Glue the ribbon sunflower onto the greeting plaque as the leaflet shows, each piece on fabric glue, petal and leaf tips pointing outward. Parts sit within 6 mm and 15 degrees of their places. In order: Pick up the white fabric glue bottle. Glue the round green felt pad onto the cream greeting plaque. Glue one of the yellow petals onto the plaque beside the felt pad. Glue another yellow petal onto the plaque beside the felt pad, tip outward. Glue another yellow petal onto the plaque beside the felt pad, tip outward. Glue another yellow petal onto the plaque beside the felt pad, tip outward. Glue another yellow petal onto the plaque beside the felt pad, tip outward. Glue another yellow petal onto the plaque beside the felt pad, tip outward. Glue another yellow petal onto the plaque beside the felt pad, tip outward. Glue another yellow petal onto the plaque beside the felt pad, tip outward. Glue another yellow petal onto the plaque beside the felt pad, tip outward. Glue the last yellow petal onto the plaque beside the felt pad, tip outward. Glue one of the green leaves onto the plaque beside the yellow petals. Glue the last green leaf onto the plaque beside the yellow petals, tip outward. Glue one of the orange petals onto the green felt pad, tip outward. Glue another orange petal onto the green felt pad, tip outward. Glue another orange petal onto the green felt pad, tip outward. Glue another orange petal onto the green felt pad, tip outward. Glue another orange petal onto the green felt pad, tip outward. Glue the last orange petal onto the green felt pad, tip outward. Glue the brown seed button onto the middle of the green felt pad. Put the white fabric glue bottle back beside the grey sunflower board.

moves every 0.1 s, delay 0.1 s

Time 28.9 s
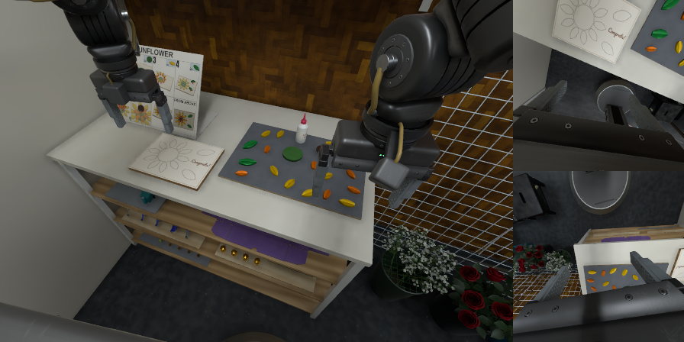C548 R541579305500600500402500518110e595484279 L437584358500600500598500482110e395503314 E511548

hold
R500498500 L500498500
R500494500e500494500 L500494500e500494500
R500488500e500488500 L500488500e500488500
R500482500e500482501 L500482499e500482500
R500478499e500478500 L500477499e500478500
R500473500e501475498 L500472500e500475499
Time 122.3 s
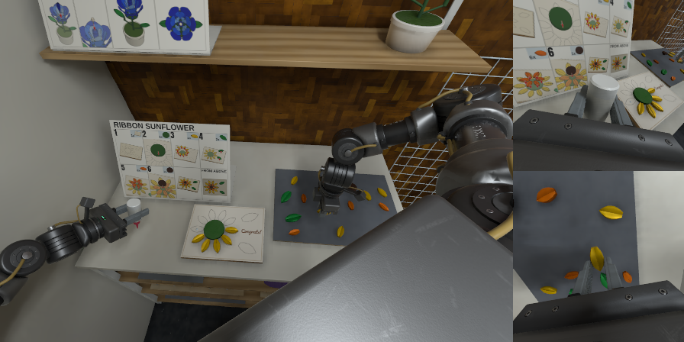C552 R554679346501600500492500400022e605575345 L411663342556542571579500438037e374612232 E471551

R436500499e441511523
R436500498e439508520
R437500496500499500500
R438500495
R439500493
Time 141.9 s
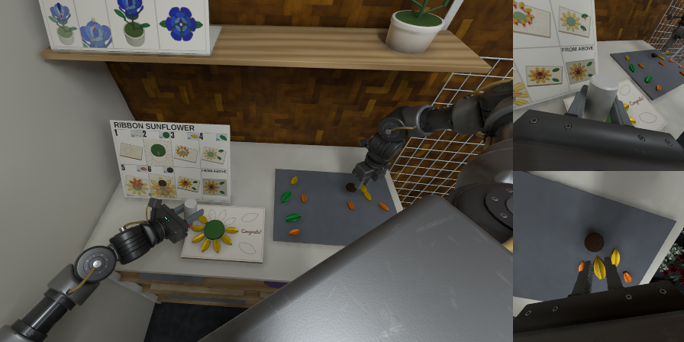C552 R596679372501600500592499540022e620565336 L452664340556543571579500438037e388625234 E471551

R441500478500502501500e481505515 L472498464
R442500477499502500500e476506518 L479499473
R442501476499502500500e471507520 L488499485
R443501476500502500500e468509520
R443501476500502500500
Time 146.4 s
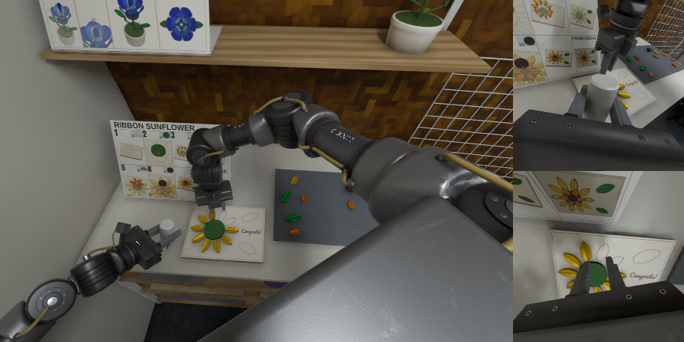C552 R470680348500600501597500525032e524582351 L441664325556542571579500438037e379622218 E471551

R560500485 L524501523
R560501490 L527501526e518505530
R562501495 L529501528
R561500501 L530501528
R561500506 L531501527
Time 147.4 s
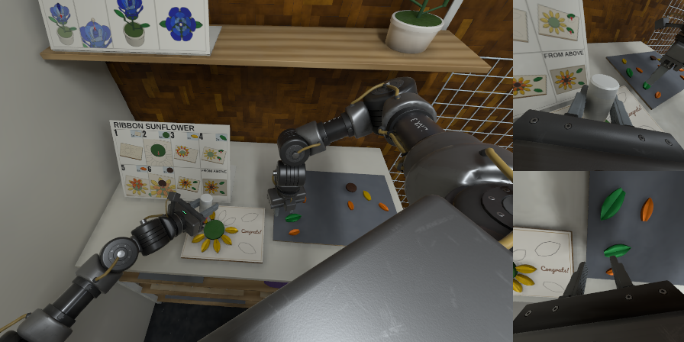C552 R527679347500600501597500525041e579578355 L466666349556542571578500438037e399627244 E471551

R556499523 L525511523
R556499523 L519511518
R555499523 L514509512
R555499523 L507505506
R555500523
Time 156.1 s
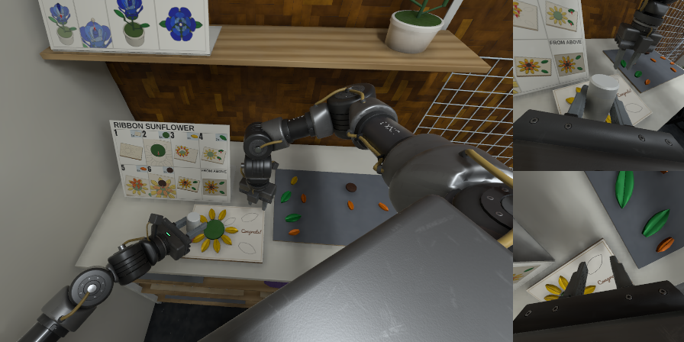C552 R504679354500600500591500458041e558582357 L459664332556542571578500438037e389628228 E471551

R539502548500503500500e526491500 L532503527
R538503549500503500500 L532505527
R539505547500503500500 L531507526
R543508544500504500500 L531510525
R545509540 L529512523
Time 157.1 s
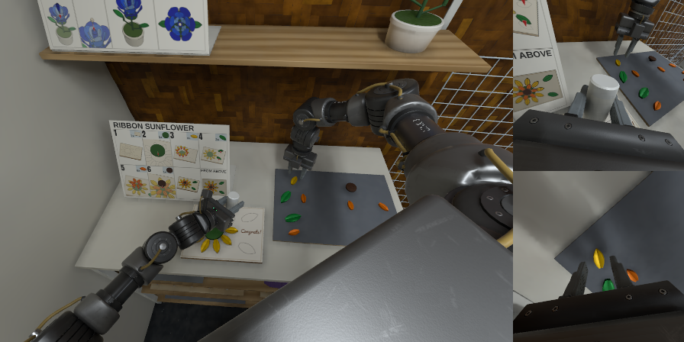C552 R541685391500600500586500450041e576579355 L485671353556542571579500438037e414631250 E471551

hold
hold
R499512500 L500506501e500498503
R498523501 L500511501
R499524501500499499500 L500513501
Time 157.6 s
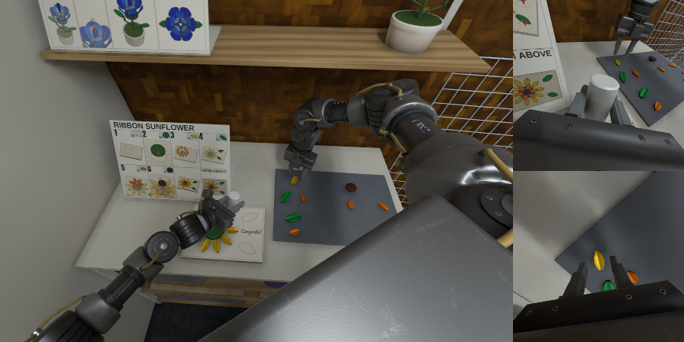C552 R541686391500600501586500450041e576580356 L485672354556542571579500438037e415631251 E471551

R499514501 L500509500
R500506500 L500505500
hold
hold
R500500500500500500472
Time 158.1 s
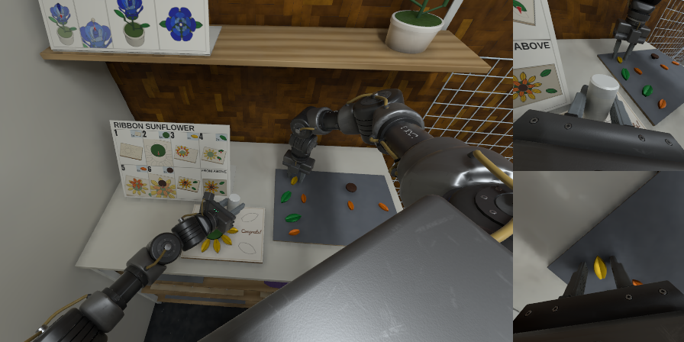C552 R541693392501600501587500450041e572585355 L485675354556542571579500438037e416631251 E471551

hold
hold
hold
hold
hold
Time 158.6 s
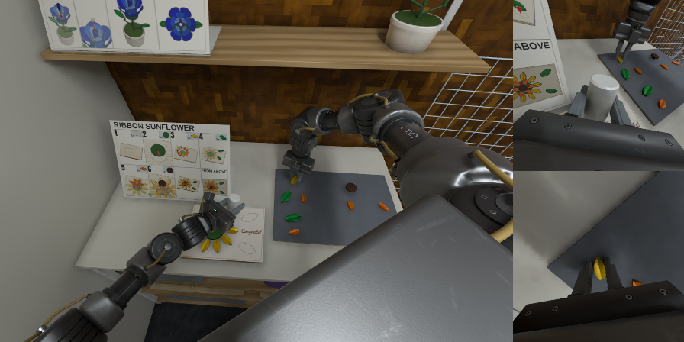C552 R541693392501600501587500450022e572584355 L485675354556542571579500438037e416631251 E471551

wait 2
R499487499 L500490499
R498475497500501500500 L498479497
R492465489500504500500 L490471487
R484466476499507500500e515480502 L480474474
R475476464500508500500e509488501 L471482463
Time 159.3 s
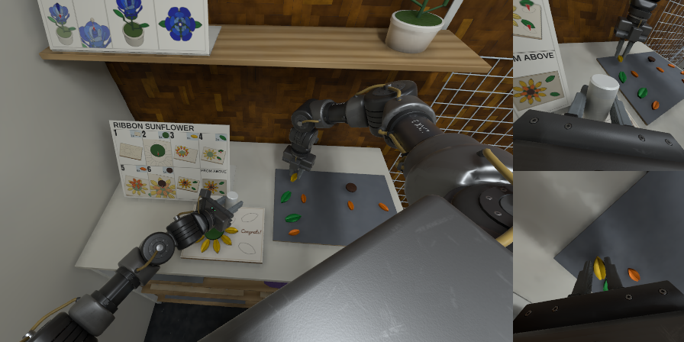C552 R539683389501600501585500448022e576580355 L483668351556543571579500438037e412630249 E471551

R468489456500509500500e501498500 L467491458
R464499453499509500500e492506500 L466497456
R463501454499509500500e485509501 L466498457
R462502456499509500500e479511501 L466498457
R459502457500509500500e473513501 L467498458
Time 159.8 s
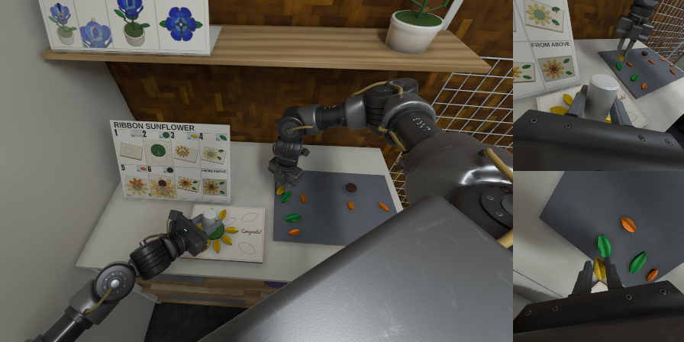C552 R524679368501600501576500436022e575579356 L467664331556543571579500438037e395631231 E471551

R456503460500509500500e465514501 L472498463
R454505465500509500500e460514500 L479498472
R451507470499509500500 L488499485
R449510476499509500500
R447511480500509500500
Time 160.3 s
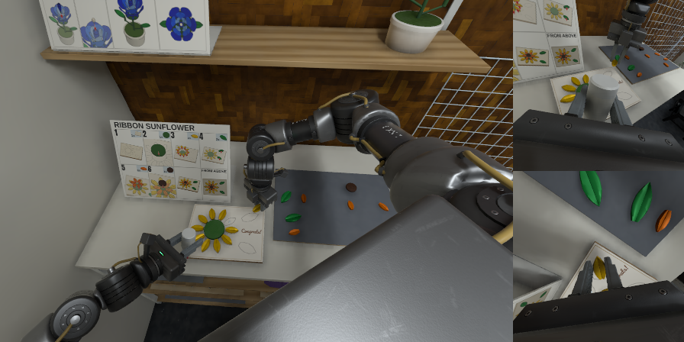C552 R502681351501600500566500425022e558585356 L457663318556542571579500438037e384627216 E471551

R447511484500509500500
R453510487500508501500
R464508490500506501500 L500500499
R480504495
R493501499501501500500
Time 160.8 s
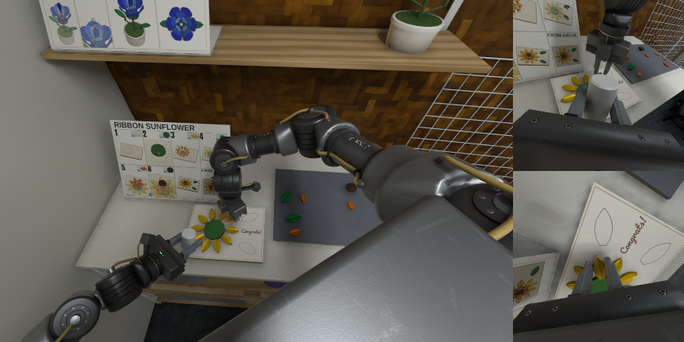C552 R481686345500600500556500417022e536592351 L457664318556542571579500438037e384627215 E471551

R500500501
hold
hold
R499507500
R499514500
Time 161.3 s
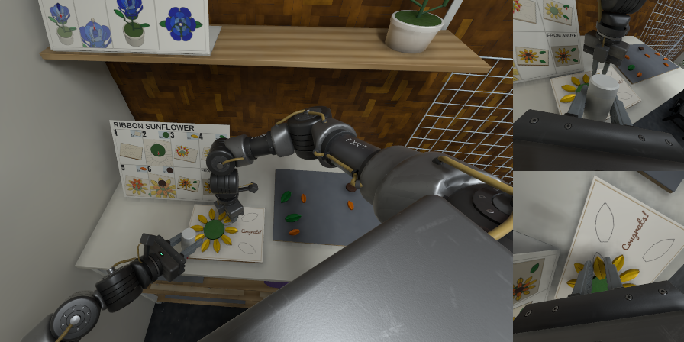C552 R479686345501600501555500417022e534592350 L457664318556542571579500438037e384627215 E471551

R500516500
R500512501
R500506501
R500502500500501500510
R500502500500501500505
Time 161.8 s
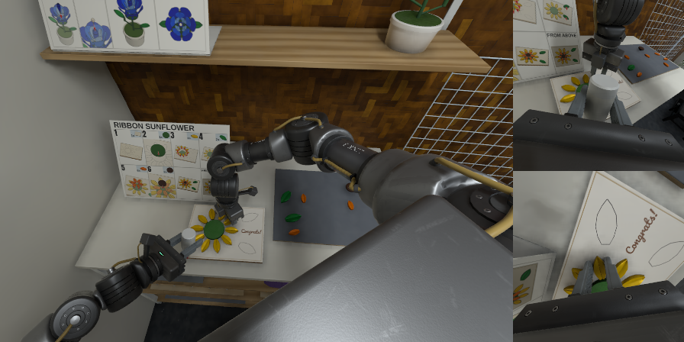C552 R479692345501600500555500417022e532595349 L457664318556542571579500438037e384627215 E471551

hold
hold
R501498500
R501488500
R502477499e505486508
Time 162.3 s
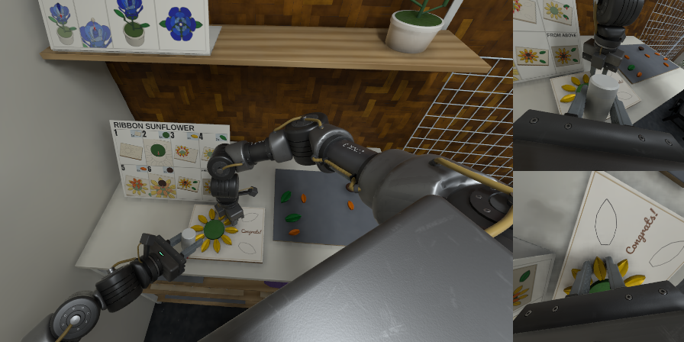C552 R479692345501600500555500416027e533595349 L457664318556542571579500438037e384627215 E471551

R513469498500503500500e516480513
R528469495500506500522e526474517 L502500501
R543478494500508500500e539480515 L511500509
R552491494500508500500e548490510 L522500518
R557501498499508500500e553498505 L534501530
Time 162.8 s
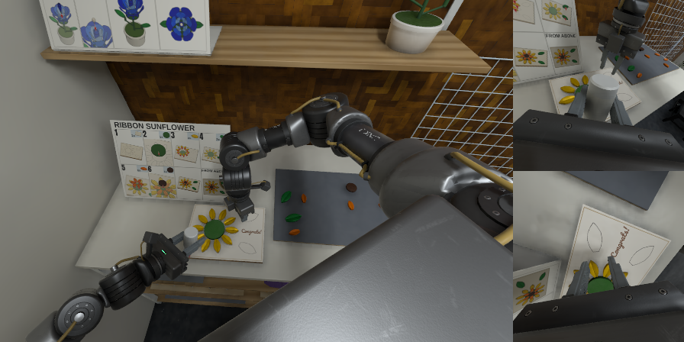C552 R491679343500600501548501412041e542587355 L460664320556542571579500438037e385628217 E471551

R558504502499508500500 L543501537
R557505505499508500500 L547501541
R555506506500508500500 L547501540
R555508507500508499500 L547502540e543502545
R553509507500508500500 L547503540
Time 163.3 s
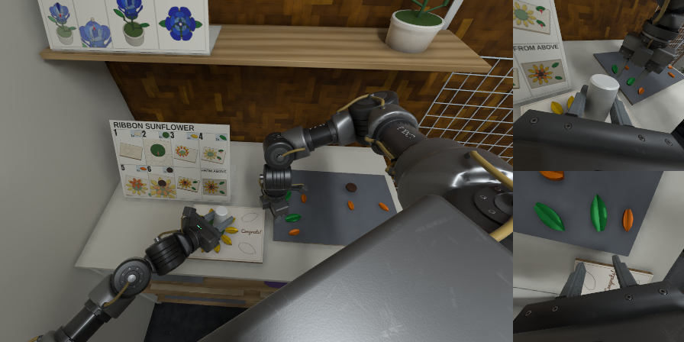C552 R518681344500600500536500407049e569585355 L480664338556542571578500438037e401633234 E471551

R546508507500507500500 L547508540
R536507505500506500500 L545512539
R519504503 L538515533
R507501501 L527514525
L515509513
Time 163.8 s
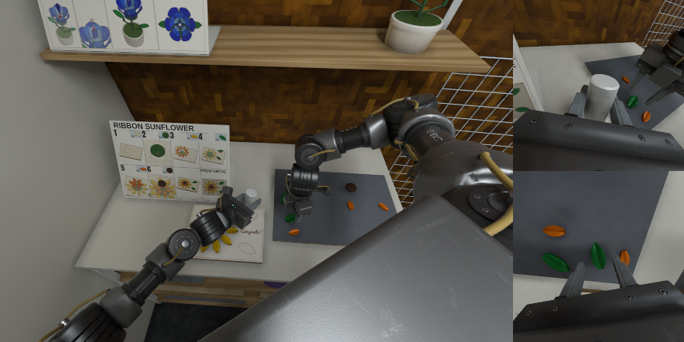C552 R534685347500600500527500404049e587584350 L500670356556542571578500438037e423631253 E471551

hold
hold
L499500499
hold
R500507500 L500504501
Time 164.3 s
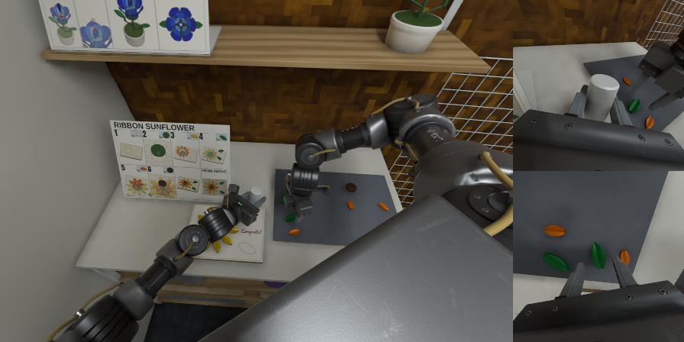C552 R535685347500600501527500404049e587584351 L503671358556542571579500438037e430630257 E471551

R501519501 L500509501
R501524501 L501512501
R501519501500499500500 L500511500
R500509500 L500507500
R500504499
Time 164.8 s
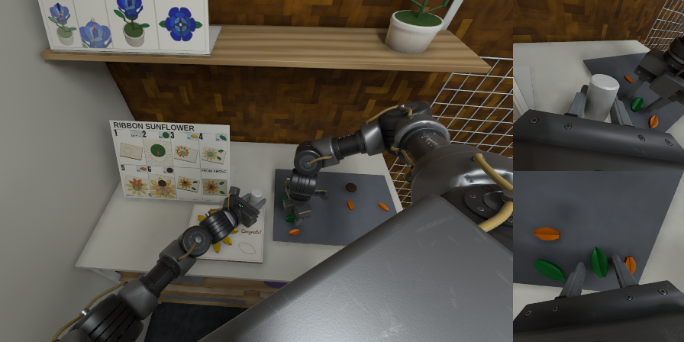C552 R535692347501600500528500404049e586588349 L504675358556542571579500438037e431630257 E471551

hold
hold
R500499501500500500472
hold
hold
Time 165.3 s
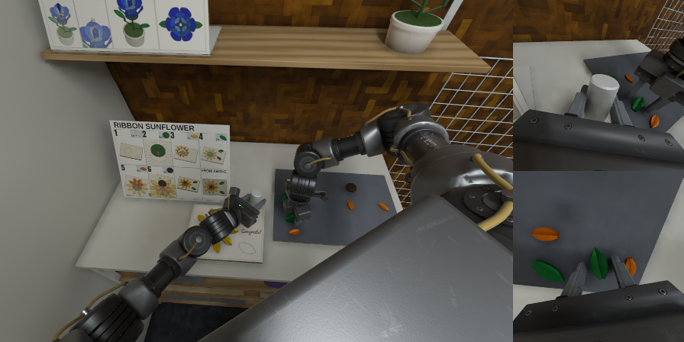C552 R535693347501600500528500404039e586589349 L504676358556542571579500438037e432630257 E471551

hold
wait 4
R500494500 L499488499
R499487500e501490504 L497474496
R498477500 L489460487e470501491
R494471499 L480458474e459502483
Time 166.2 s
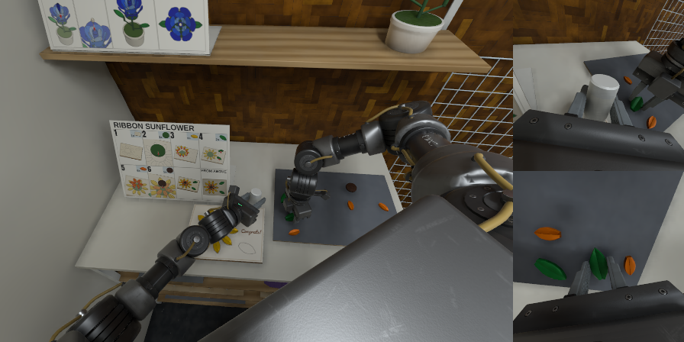C552 R535691347500600500528500404031e586587349 L503671358556542571579500438037e429631256 E471551

R484471499500499500500 L471460464
R473478499500498500500 L468464459
R465489500500497500500 L467467457
R462497500 L467468457
R461503501500498499500 L466468457
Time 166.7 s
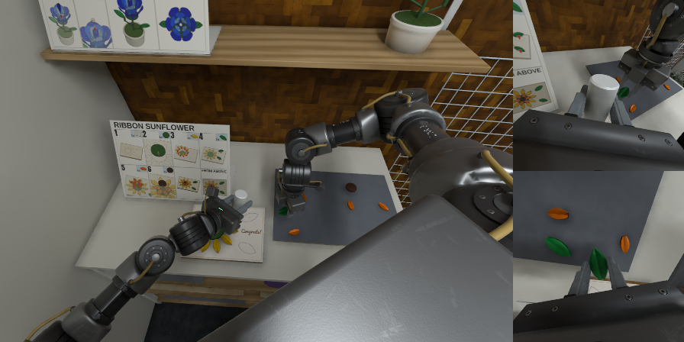C552 R526680348500600501530501405031e580583354 L491653342556542571579500438037e409632245 E471551

R461506500500498500500 L467468459
R461508500500497500500 L472472463
R462509499 L478478471
R464510500500498500500 L488488484
R466511500
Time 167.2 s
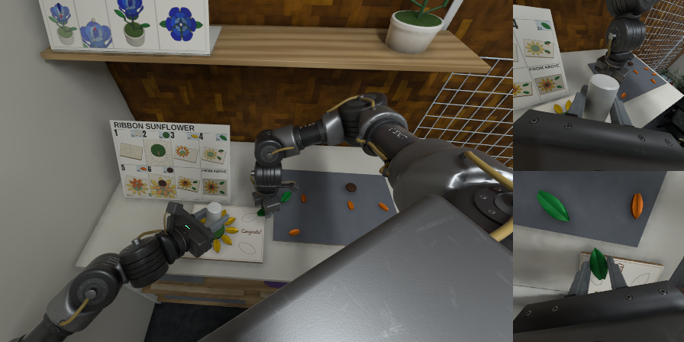C552 R508682348501600500534500406031e562587355 L476639323556542571579500438037e392628232 E471551

R473509501500498501500 L500499500
R481507501e480503498
R490503500501499500500e488499500
hold
hold
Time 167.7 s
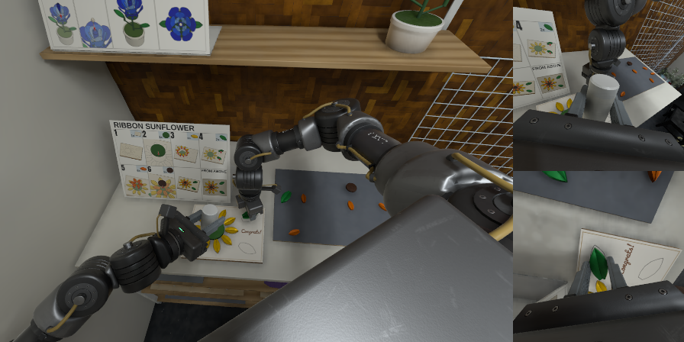C552 R496686348500600500536500407031e549589354 L475638322556542571579500438037e390627231 E471551

hold
hold
hold
R500508501
R499515501
R499517501
